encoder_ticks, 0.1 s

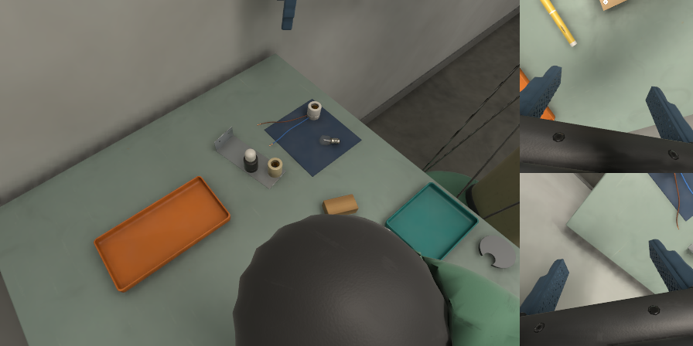R joints 25 26 -28 108 35 -113 36, 714 -201 184, 6 0 -100, 1 100 0, 91. L joints 47 54 -53 96 66 -93 32, 781 411 224, 0 0 -100, 3 100 0, 96. Torso joints 945. Camera 813 428 586, -3 -51 -86, -100 9 -1
2330,2340,1729,3280,2442,767,2461,91,2584,2658,1450,3144,2801,992,2417,96,945

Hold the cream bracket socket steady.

2316,2308,1679,3286,2347,848,2496,85,2588,2621,1432,3145,2782,989,2389,87,945
